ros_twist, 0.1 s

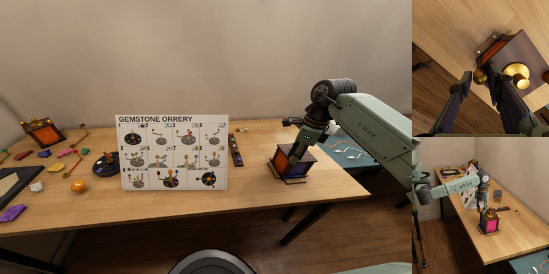R 633 -288 137, 0 0 -100, 84 -54 0, 30. Base. Camera 242 9 516, 78 8 -62, 10 -99 0

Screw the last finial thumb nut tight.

twist: {linear: {x: 0.000, y: 0.000, z: 0.000}, angular: {x: 0.00, y: 0.00, z: 0.00}}
gripper: {position: 0.000}
cmd_vel: {linear: {x: 0.000, y: 0.000}, angular: {z: 0.00}}
